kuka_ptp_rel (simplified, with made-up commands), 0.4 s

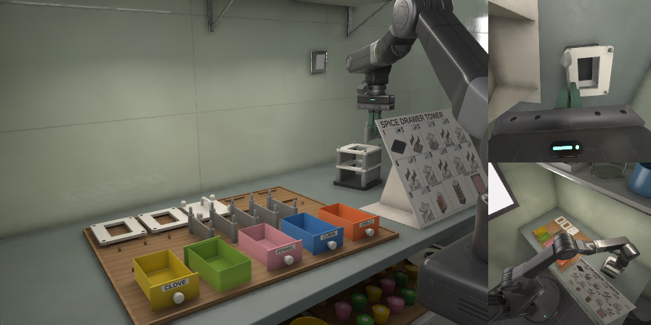R joints 30 63 35 0 82 49, 644 -410 191, 0 0 -100, 98 19 0, 3. Torso joints 515. Base. Camera -141 702 410, 79 -57 -24, -59 -80 -3

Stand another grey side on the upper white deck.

PTP_REL {A1 -0.10, A2 -0.07, A3 0.21, A4 0.00, A5 -0.14, A6 0.10}
GRIP(0.4)
